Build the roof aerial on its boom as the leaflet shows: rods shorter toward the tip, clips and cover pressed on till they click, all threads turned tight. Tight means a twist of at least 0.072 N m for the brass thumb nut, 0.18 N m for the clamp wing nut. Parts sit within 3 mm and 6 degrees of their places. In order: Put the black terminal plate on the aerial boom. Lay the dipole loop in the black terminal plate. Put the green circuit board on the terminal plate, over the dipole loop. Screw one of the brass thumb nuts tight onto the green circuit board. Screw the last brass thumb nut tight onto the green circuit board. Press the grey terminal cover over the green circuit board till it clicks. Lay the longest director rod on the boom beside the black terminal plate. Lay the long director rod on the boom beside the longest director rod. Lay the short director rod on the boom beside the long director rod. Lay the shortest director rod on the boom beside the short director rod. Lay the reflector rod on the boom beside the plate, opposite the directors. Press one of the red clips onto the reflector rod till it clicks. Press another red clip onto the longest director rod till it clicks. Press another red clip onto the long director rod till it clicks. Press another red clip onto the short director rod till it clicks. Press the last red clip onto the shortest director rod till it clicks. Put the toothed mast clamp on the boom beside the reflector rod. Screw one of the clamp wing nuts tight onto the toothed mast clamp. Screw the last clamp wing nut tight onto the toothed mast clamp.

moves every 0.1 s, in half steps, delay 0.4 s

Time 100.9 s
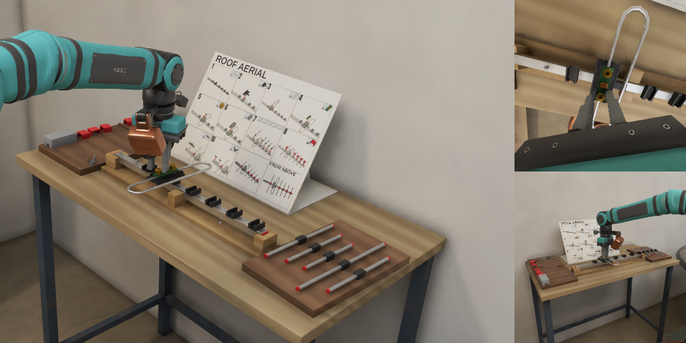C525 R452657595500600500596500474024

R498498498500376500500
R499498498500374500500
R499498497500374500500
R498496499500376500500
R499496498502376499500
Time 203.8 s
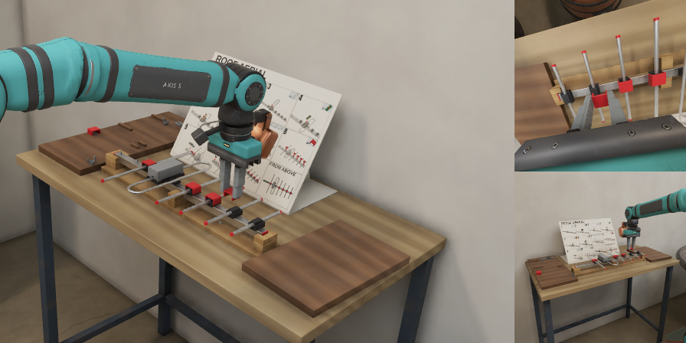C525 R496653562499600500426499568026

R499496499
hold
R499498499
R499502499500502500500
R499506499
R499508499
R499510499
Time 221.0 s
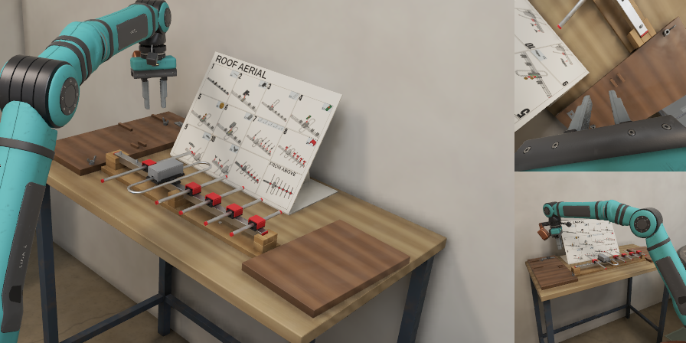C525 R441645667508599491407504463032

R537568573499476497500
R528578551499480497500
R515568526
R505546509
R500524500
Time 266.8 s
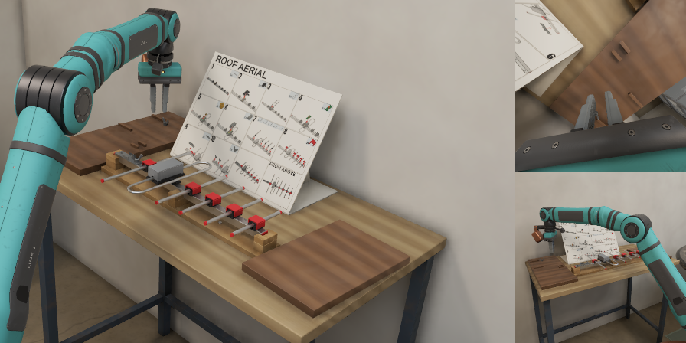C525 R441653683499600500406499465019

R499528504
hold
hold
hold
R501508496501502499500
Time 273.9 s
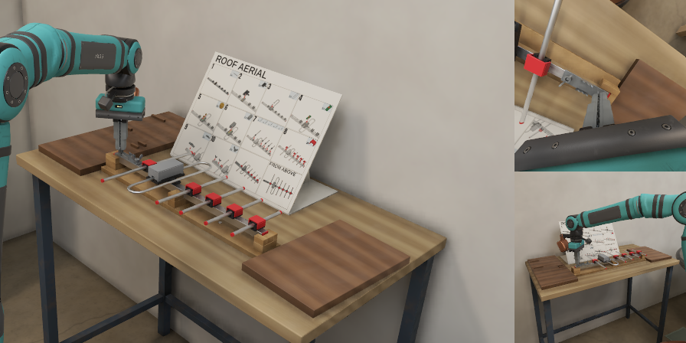C525 R425660628500600500401500510002

R499496499500632500500
R499496497500632500500
R499496497500632500500
R498496498500632500500
R498496498500632500500
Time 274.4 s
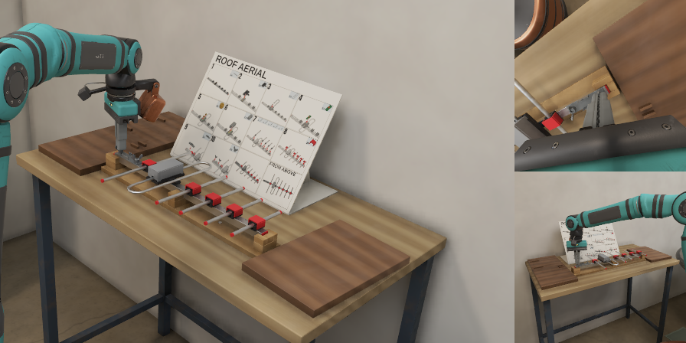C525 R425660628500600499459500591002

R497496499500632500500
R497496499500630500500
R499496499500630500500
R498496499500624503500
R499496497501586503500
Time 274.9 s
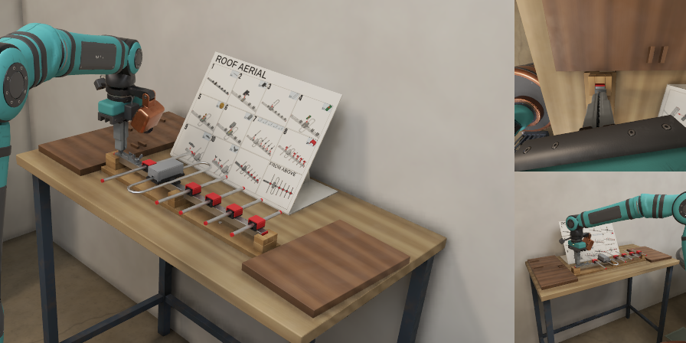C525 R425660628500600500559500581002

R499496498500542500500
hold
R498496498500502500500
hold
R498496498500500500536
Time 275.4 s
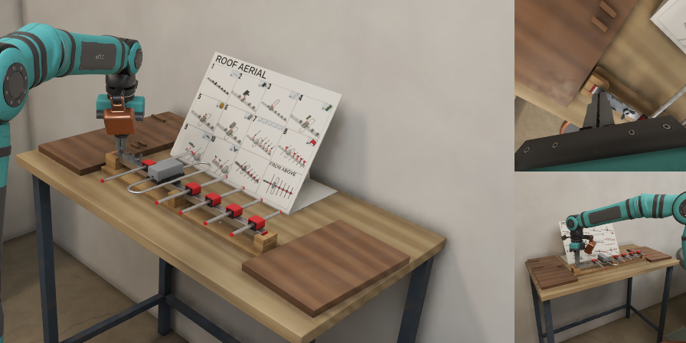C525 R425661628499600500600501506002

hold
hold
hold
R498498498500492500500
R498498498500454500500
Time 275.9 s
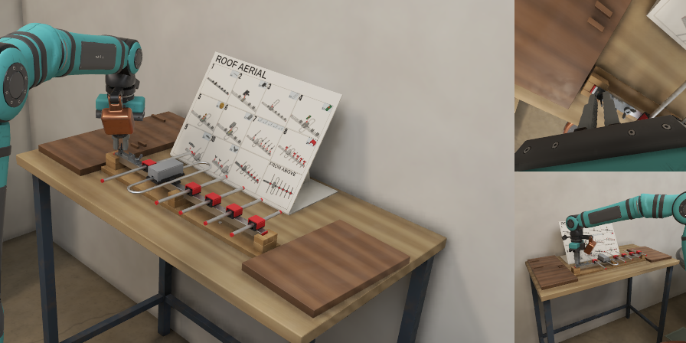C525 R425660628500600500600500504023

R498498498500410500500
R500496498500380500500
R499496498500370500500
R499496497502368501500
R497498497502368501500
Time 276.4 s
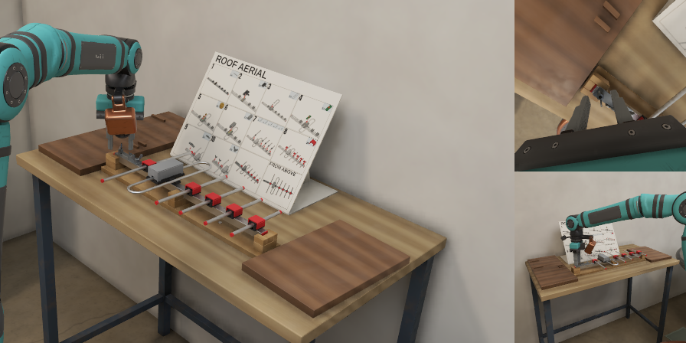C525 R425660628499600500598501520038

R499498498500368500500
R499498498500368500500
R500496498502368500500
R500496496502368500500
R498496498502368500500
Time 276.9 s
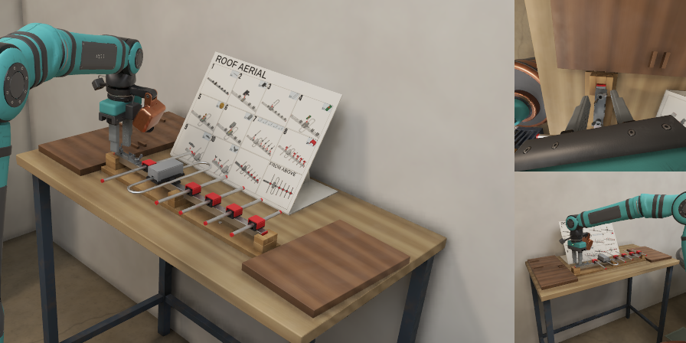C525 R425660628499600499533501594038

R499498497500368500500
R498498499500370500500
R499498499500370500500
R499496498502368499500
R499496498502368499500
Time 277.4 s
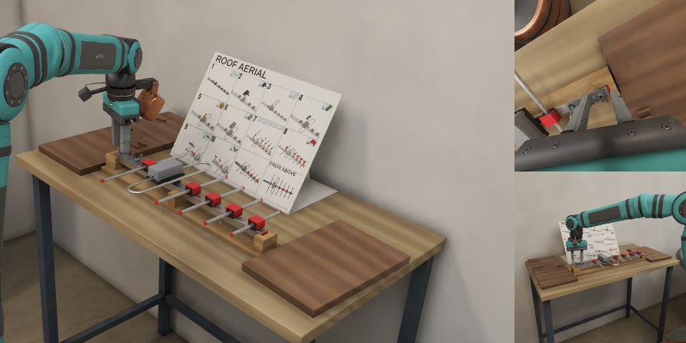C525 R425660628500600499435501576038

R499496496500368500500
R498498498500370500500
R499498498500368500500
R498498499500368500500
R498496499500368500500
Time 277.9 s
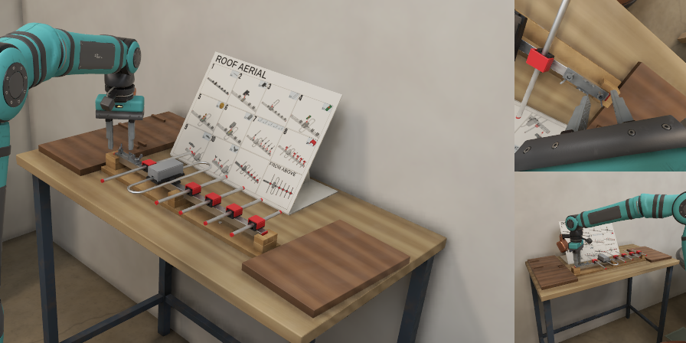C525 R425660628501600500402501482038

R499498498498370501500
R499496498498370501500
R500498498500368500500
R498496498500368500500
R498498498500368500500
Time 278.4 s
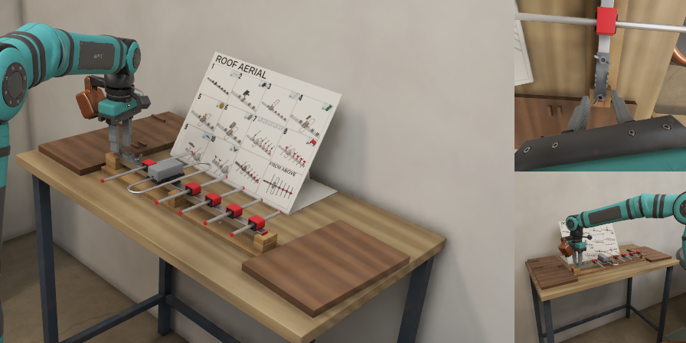C525 R425660628501600501466501406038

R498498499500368500500
R498498499500376500500
R497496497500416500500
R498496497500460500500
hold
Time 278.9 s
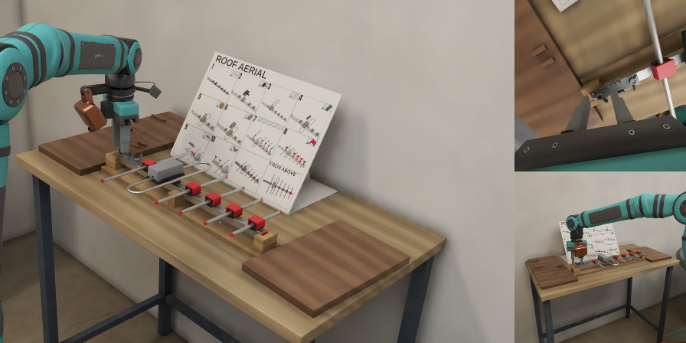C525 R425660628500600501564501423038

R499498498500498500462
hold
hold
hold
hold
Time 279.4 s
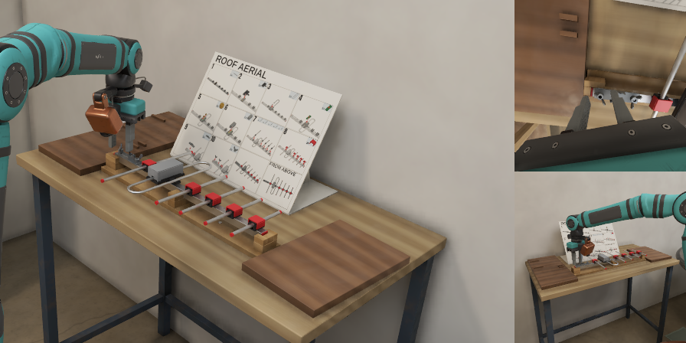C525 R425660628499600501593501462036

hold
R499496498500546500500
R499496498500594500500
R499496498500626500500
R499496498500630500500
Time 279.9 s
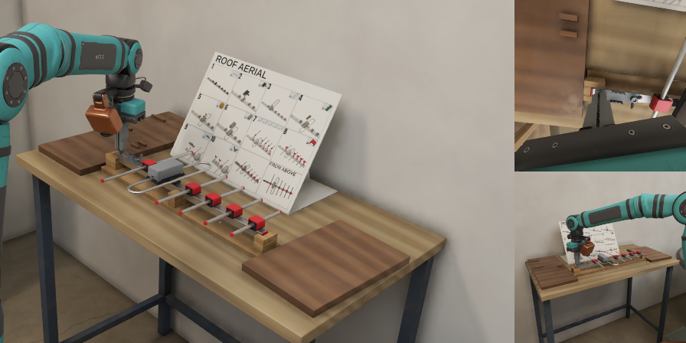C525 R425660628499600500593501462002

R500496497501630498500
R499496497501632498500
R499496497500632500500
R498496498500632500500
R500496498500632500500
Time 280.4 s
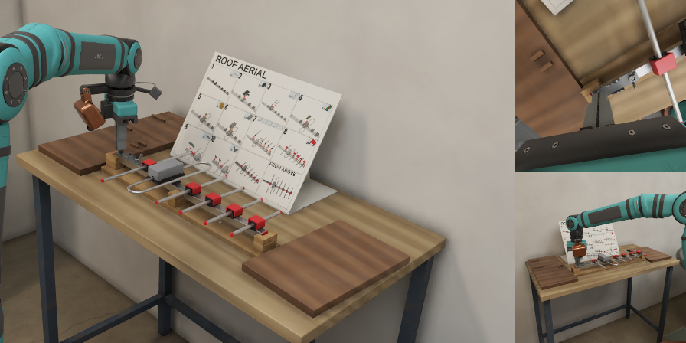C525 R425660628500600500540500408002

R499496498502632499500
R499496498502632499500
R497496497500632497500
R498496496500632500500
R499496497500632500500
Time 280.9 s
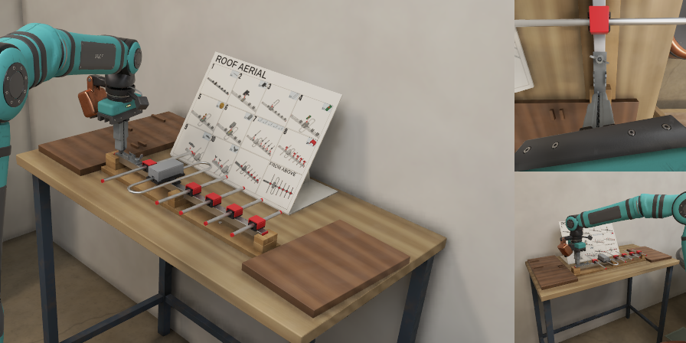C525 R425661628500600500441500419002

R498496498500630500500
R498496498500630498500
R498496498500632498500
R498496496500632500500
R499496498500632500500
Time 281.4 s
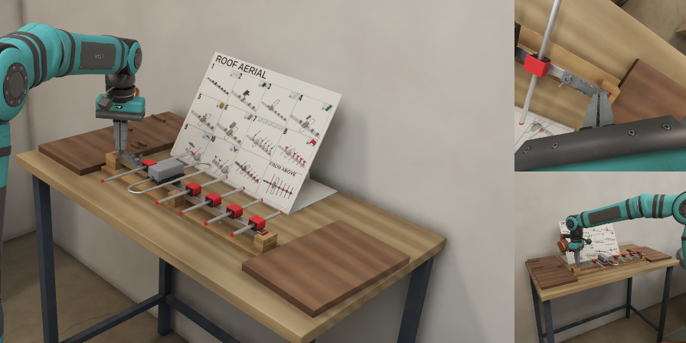C525 R425661628500600500401500511002

R499496499500632500500
R498496499498632499500
R499496497500632500500
R498496498500632500500
R498496498500632500500
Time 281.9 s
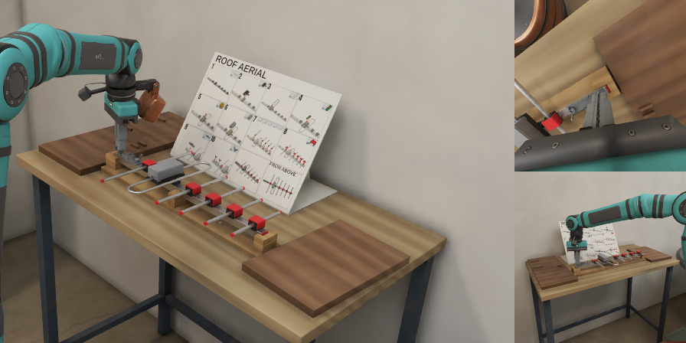C525 R425661628500600500459500591002

R497496499500632500500
R497496499500632500500
R499496499500630500500
R498496499499624502500
R499496497499586502500
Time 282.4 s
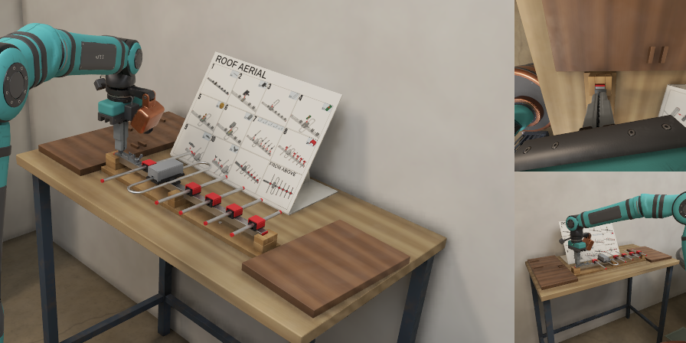C525 R425661628500600500559500581002

hold
hold
hold
hold
R498496498502500500536
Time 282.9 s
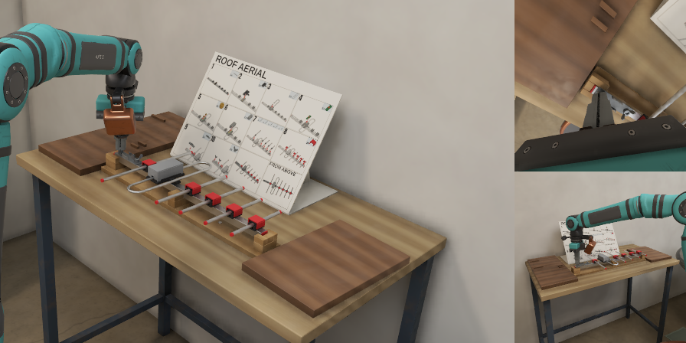C525 R425661628499600500600501506002

hold
hold
hold
R500498498500476500500
R500498498500432500500
R498498498500392498500
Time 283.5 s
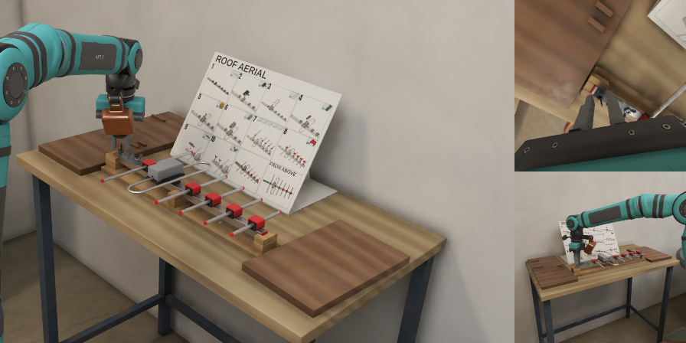C525 R425660628499600501600501505034

R498498498500372498500
R497496497500368500500
R499496497500368500500
R499496499500368500500
R499498498502368499500
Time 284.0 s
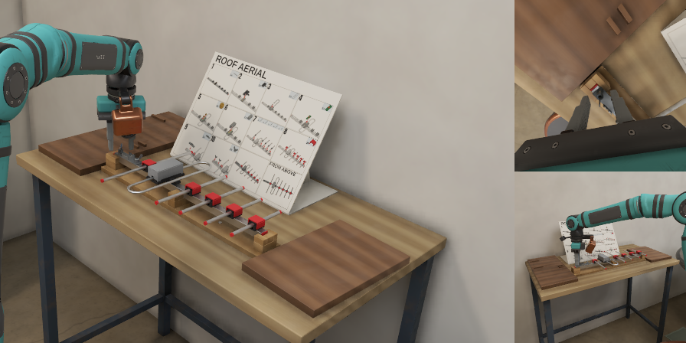C525 R425661628499600500592501539038

R497498499500368500500
R498498496500370500500
R498496498500370500500
R499496498502370501500
R499496497502368501500
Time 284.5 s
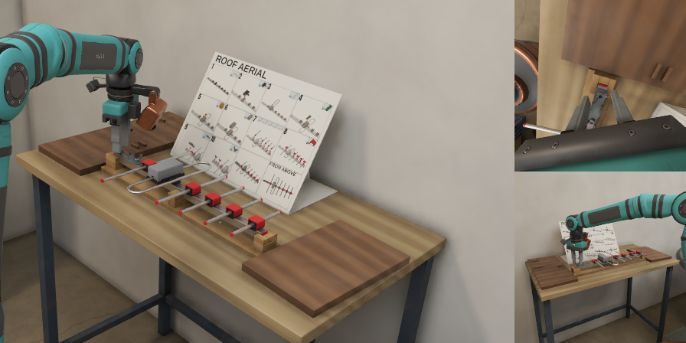C525 R425661628499600499513501599038

R500498497502368501500
R499498498500368500500
R499498498500368500500
R498496499500368500500
R500496498500368500500
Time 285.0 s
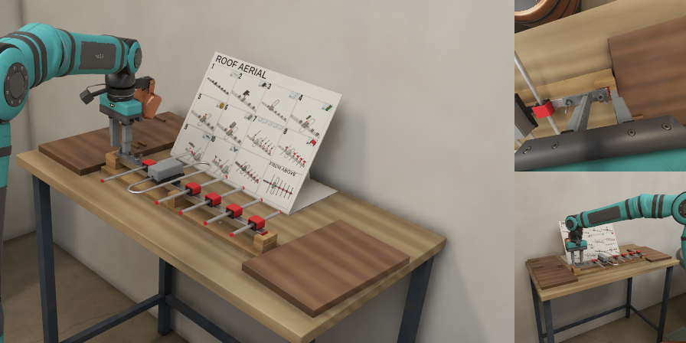C525 R425661628500600499421501561038

R498496498502370500500
R499498497502370501500
R498498499500368500500
R499498499500368500500
R499498498500368500500
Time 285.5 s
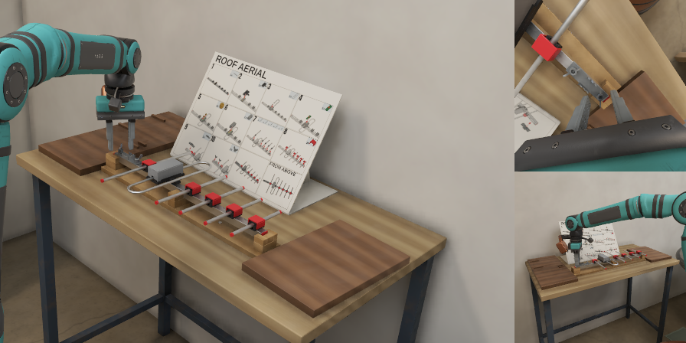C525 R425661628501600499408501462038

R499496498500368500500
R498496498500368500500
R498496498500370500500
R499498498500370500500
R499498497500368500500
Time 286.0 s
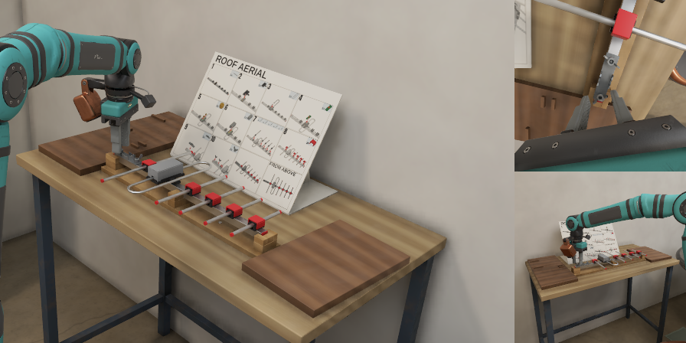C525 R425661628500600501486501401038

R498498499498392499500
R499496498499438498500
hold
hold
R499498498500500500462
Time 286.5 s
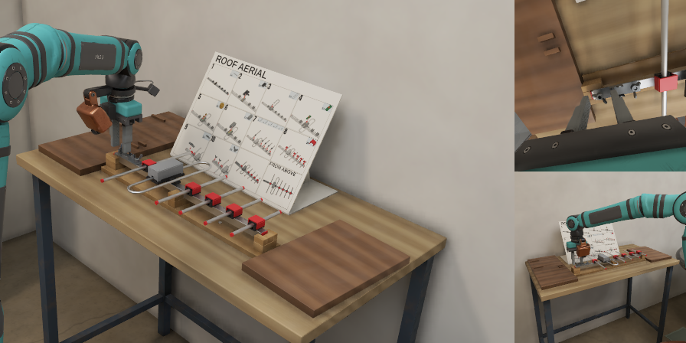C525 R425661628499600501579501438038

hold
hold
hold
hold
hold
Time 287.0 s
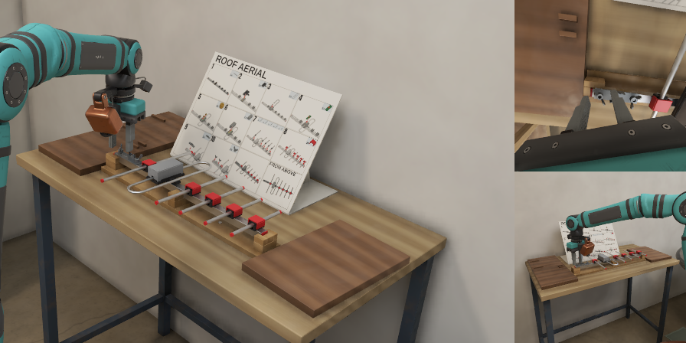C525 R425661628500600500593500462037

hold
hold
R497496497502546499500
R497496499502592499500
R499496498500624500500
R499498498500630500500
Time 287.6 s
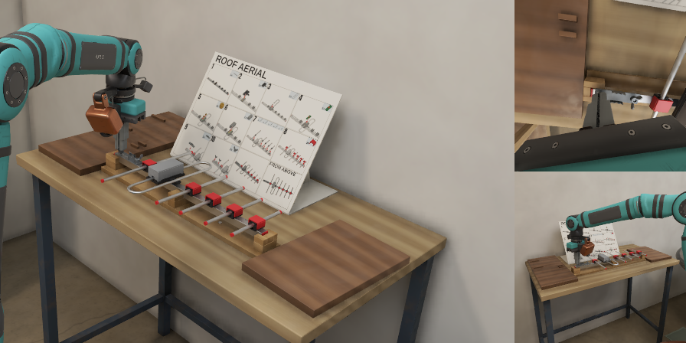C525 R425661628500600500592500462002

R499496499500632500500
R499496497503632499500
R499496497502632501500
R498496498502632500500
R498496498500632500500
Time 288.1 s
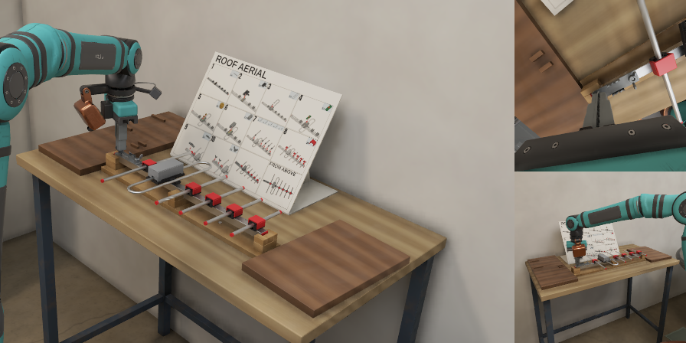C525 R425661628500600500540500408002

R499496498500632500500
R499496498499632498500
R499496496500632497500
R498496496500632497500
R499496497501632498500
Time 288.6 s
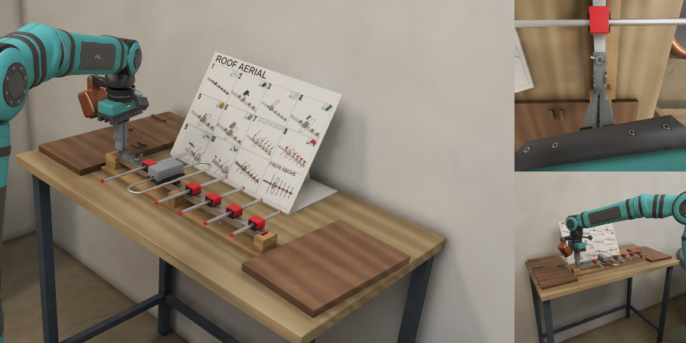C525 R425661628500600500441500419002

R498496498500632500500
R498496498500630500500
R498496498500630500500
R499496498499632498500
R499496498499632498500
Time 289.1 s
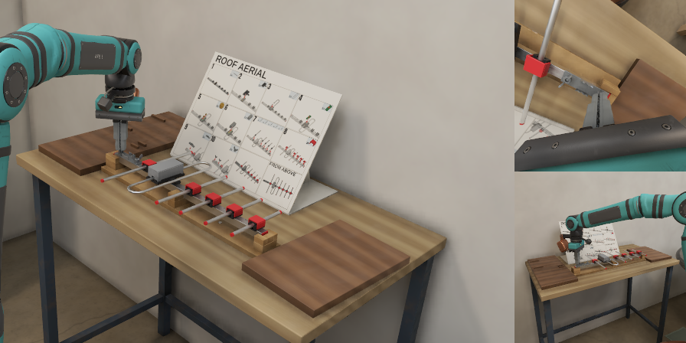C525 R425661628500600500401500511002

R497496497500632500500
R498496496500632500500
R499496497500632500500
R498496498500632500500
R500496498500632500500
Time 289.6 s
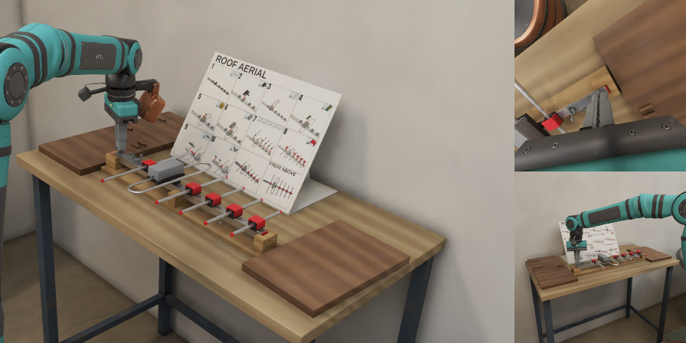C525 R425661628500600499459501591002

R499496498500632500500
R499496498500632500500
R499496499500632500500
R498496499499624502500
R498496499499584502500
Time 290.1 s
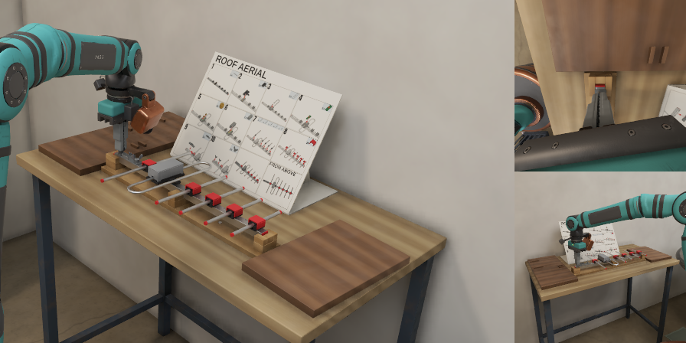C525 R425661628500600500559500581002

R498496500500540502500
R498496498
R498496498502502500500
hold
hold
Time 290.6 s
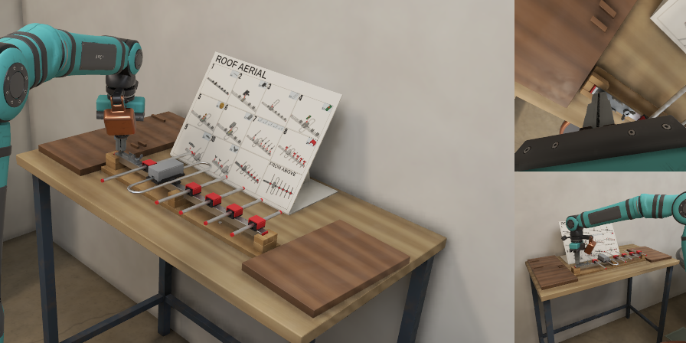C525 R425661628499600500600501506002

hold
R498496498500500500536
hold
hold
hold
hold
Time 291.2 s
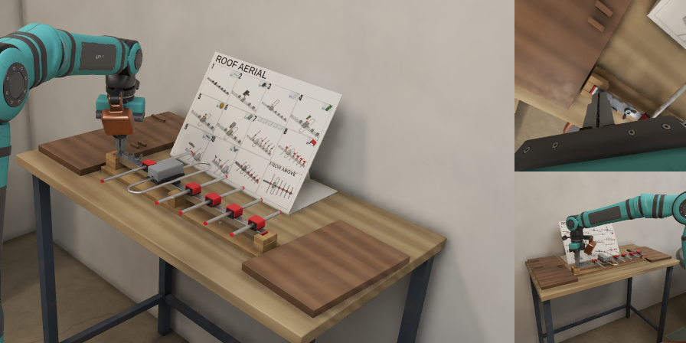C525 R425661628499600500600501504002

hold
R498498498500476500500
R498498498500432500500
R498498498500392500500
R498496498500372500500
R499496497500368500500
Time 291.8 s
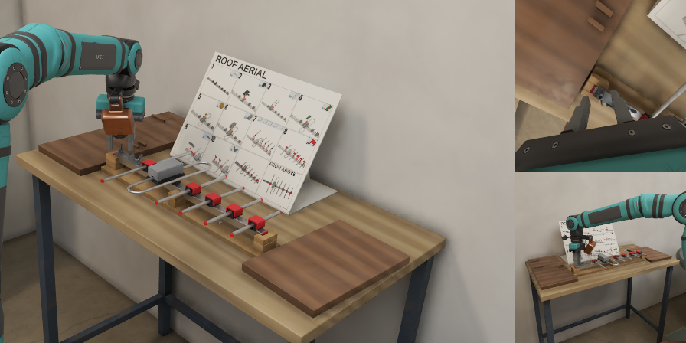C525 R425661628499600500600501504038

R499496497500368500500
R500498497501368499500
R499498498503368501500
R499496498502368499500
R498496498500370500500
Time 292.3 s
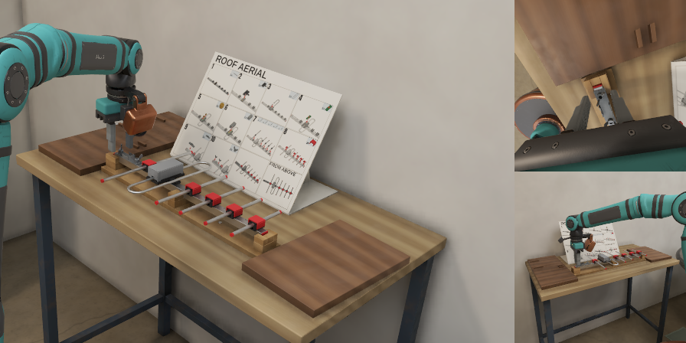C525 R425661628499600499569501573038

R498496498500370500500
R499498498500368500500
R499498497502368501500
R500498497500368500500
R499496498500368500500
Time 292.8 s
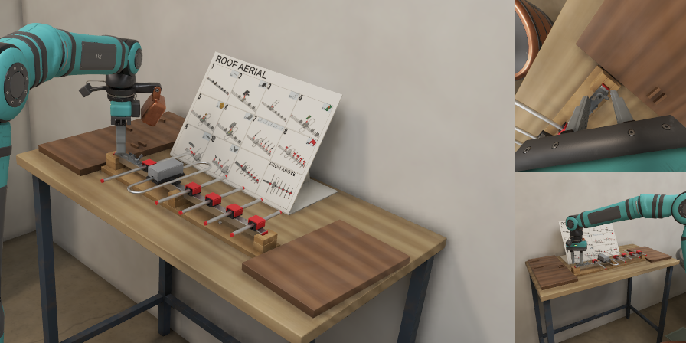C525 R425661628500600499472501596038

R499496498500368500500
R498496499500370500500
R498498498500370500500
R498498498500368500500
R499498497499368502500
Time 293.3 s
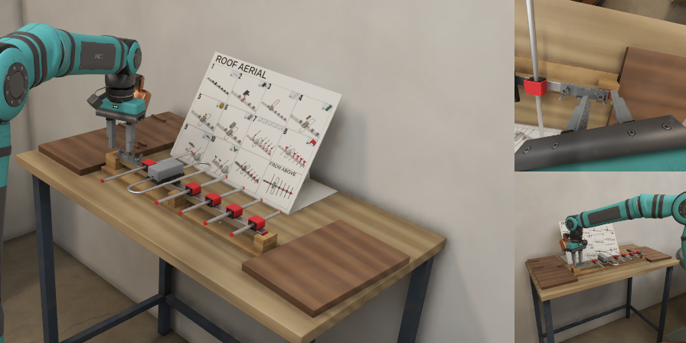C525 R425661628501600499403501523038

R499496497502368501500
R499498499501368501500
R499496498500368500500
R497498499500370500500
R498498498500370500500
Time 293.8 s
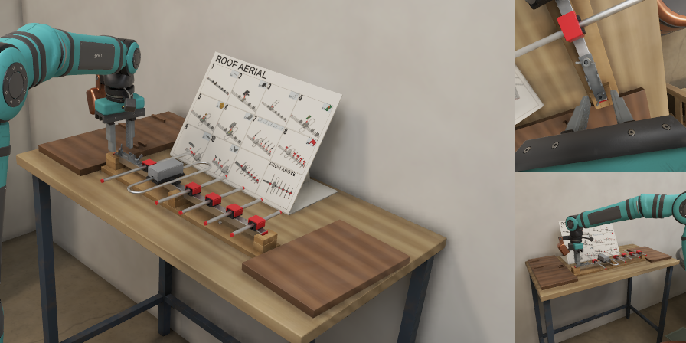C525 R425661628501600500431501428038

R498498498500368500500
R499496498500368500500
R499496497500368500500
R498496499500394500500
R499498498499438498500
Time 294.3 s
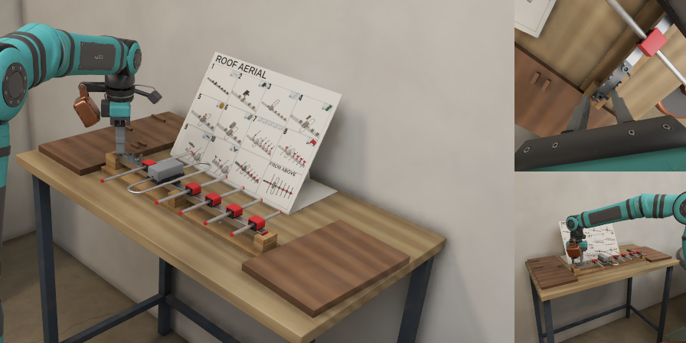C525 R425661628500600501527501404038

hold
hold
R499496498500500500462
hold
hold
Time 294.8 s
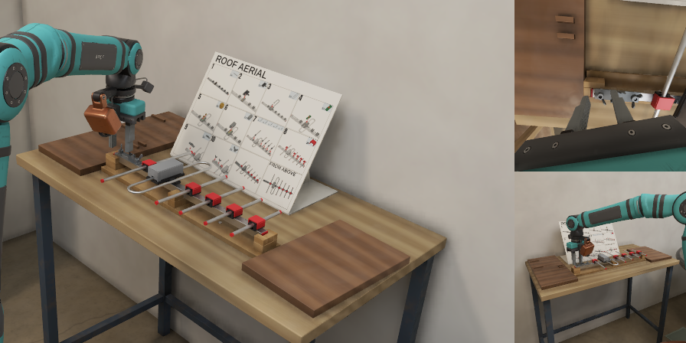C525 R425661628499600501592501460038

hold
hold
hold
hold
hold
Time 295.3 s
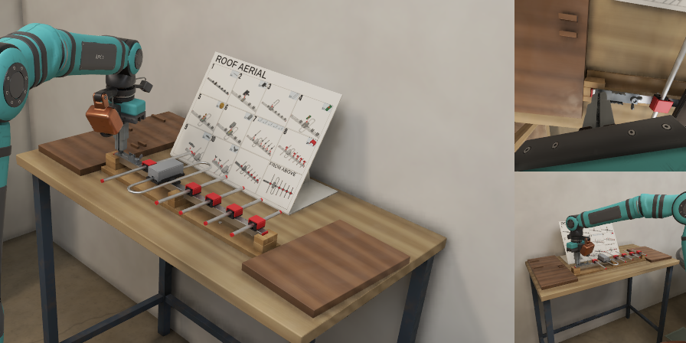C525 R425661628499600500593501462002

R498498496502546499500
R498498496502592499500
R499498498500624500500
R499498498500630500500
R499498499500632500500
R498498499503632499500
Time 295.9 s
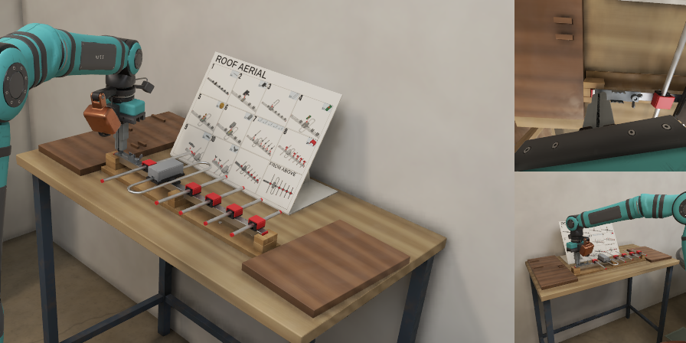C525 R425661628500600501586500448002

R498498499502632501500
R498498498502632500500
R498498498500632500500
R499498498499632498500
R499498498499632498500
